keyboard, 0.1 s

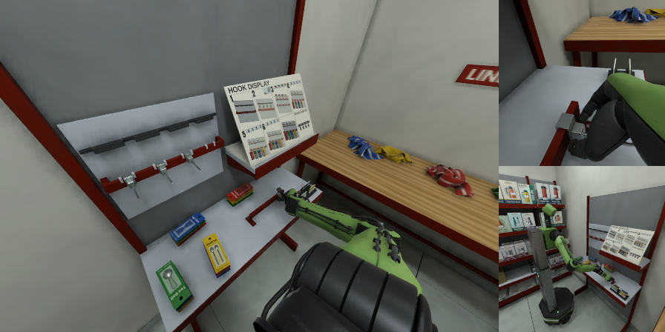R 173 685 602, -41 78 47, 75 0 66, 15, tips 15 26 124, 15 68 125, 6 44 74, -10 40 66. Base. Head -44 38. Camera 733, 0 62 79, 100 0 0

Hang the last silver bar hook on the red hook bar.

-
